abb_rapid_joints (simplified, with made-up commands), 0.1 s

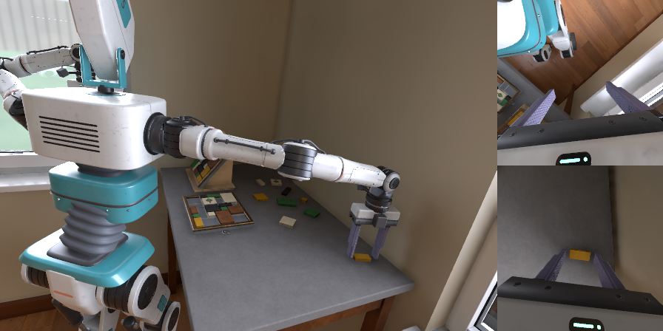R joints 89 97 -107 46 -77 77 -69, 187 -799 23, 0 0 -100, 27 -96 0, 70. L joints 126 64 -85 133 128 -105 75, 260 239 272, 0 0 -100, 0 100 0, 128. Torso joints 344. Base. Camera -594 -563 548, 92 19 -35, 23 -97 9
T_ROB_R: MoveAbsJ [88.6,97.5,-106.8,45.5,-77.0,77.2,-69.4], v10, fine, tool0;
T_ROB_R: g_MoveTo 70.3;
T_ROB_L: MoveAbsJ [125.9,64.4,-84.5,133.4,128.5,-105.3,75.2], v10, fine, tool0;
T_ROB_L: g_MoveTo 128.0;
Set_torso [344.4];
Set_base [0.0,0.0,0.0];

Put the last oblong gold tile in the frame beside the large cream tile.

T_ROB_R: MoveAbsJ [88.5,97.5,-107.0,45.6,-76.8,77.0,-69.4], v10, fine, tool0;
T_ROB_R: g_MoveTo 42.3;
Set_base [-0.1,0.0,0.0];
